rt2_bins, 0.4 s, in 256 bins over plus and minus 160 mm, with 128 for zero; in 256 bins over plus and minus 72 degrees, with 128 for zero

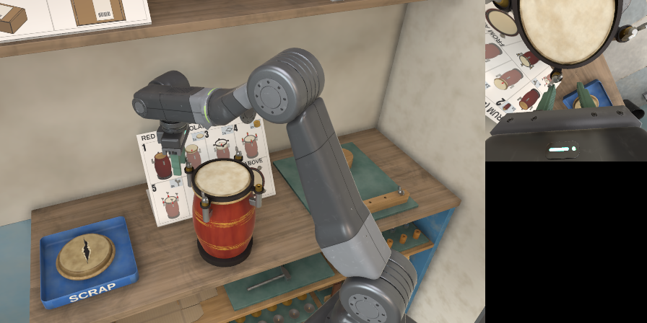R 630 75 296, -1 0 -100, -68 73 0, 42. Base. Camera -112 510 967, 59 -52 -62, -66 -75 0

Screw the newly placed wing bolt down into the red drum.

0 110 109 128 128 128 133 157 128 128 128
